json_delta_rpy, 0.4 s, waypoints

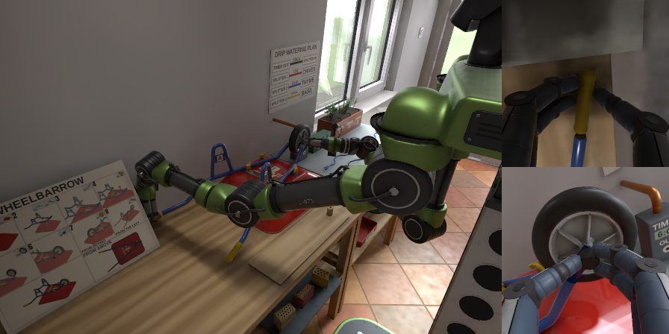R 574 -280 178, 98 -2 -20, -9 -94 -33, 10, tips 0 -12 143, 12 15 147, -12 15 147. L 807 362 30, -2 12 -99, 97 -23 -5, 15, tips 0 17 145, 12 -15 147, -12 -17 147. Base. Camera -49 811 730, 57 -67 -48, -76 -66 1

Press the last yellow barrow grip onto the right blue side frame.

{"right": {"position": {"x": -0.4, "y": -0.4, "z": -1.4}, "rotation": {"roll": 0.1, "pitch": 0.2, "yaw": 0.2}, "grip": 0.00, "thumb": {"thumb_x": 0.0, "thumb_y": 27.8, "thumb_z": -17.8}, "index": {"index_x": 0.0, "index_y": -21.1, "index_z": -8.2}, "middle": {"middle_x": 0.0, "middle_y": -28.0, "middle_z": -14.0}}, "left": {"position": {"x": -0.2, "y": -2.1, "z": 2.1}, "grip": 0.14, "thumb": {"thumb_x": 0.0, "thumb_y": 1.0, "thumb_z": 0.0}, "index": {"index_x": 0.0, "index_y": -1.0, "index_z": 0.0}, "middle": {"middle_x": 0.0, "middle_y": -1.0, "middle_z": 0.0}}, "base": {"forward": -0.1, "left": 0.1, "turn_left": 0.0}}
